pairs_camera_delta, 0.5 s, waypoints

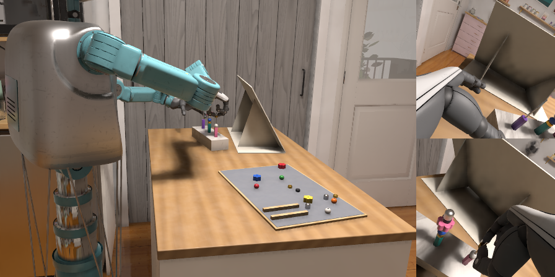R 35 -86 1565, -8 91 41, 94 -7 33, 2, tips 18 34 107, 18 57 109, 7 44 67. L -63 -115 1792, 47 58 -67, -82 2 -57, 96, tips 15 12 123, 21 -106 124, 4 -106 125. Base. Camera 463, 2 -96 -27

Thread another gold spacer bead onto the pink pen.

R: position x=+0 y=+27 z=+7 grip=-2 thumb thumb_x=+0 thumb_y=+3 thumb_z=-2 index index_x=+0 index_y=-4 index_z=-2 middle middle_x=+0 middle_y=+0 middle_z=+0 | L: position x=+0 y=+0 z=+0 thumb thumb_x=+0 thumb_y=+0 thumb_z=+0 | base forward=+0 left=+0 turn_left=+0.0
